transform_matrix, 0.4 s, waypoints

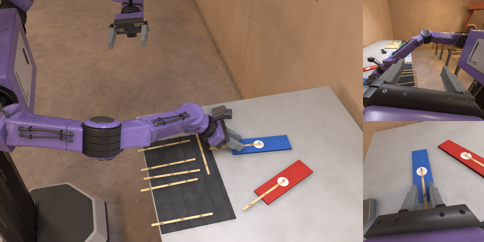R 757 -209 26, 78 -9 -62, -8 -100 5, 30. L 445 57 280, -21 -98 -7, -97 21 -11, 94. Base. Camera 401 -996 1024, 14 67 -73, 98 -20 0
right matrix: 0.627 -0.077 0.776 0.757 -0.010 -0.996 -0.091 -0.209 0.779 0.049 -0.625 0.026; gripper: 0.030
left matrix: -0.121 -0.971 -0.207 0.445 -0.046 0.213 -0.976 0.057 0.992 -0.108 -0.070 0.280; gripper: 0.094
base: 0.000 0.000 0.000

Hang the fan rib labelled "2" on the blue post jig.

right matrix: 0.627 -0.077 0.775 0.751 -0.008 -0.996 -0.093 -0.209 0.779 0.052 -0.625 0.045
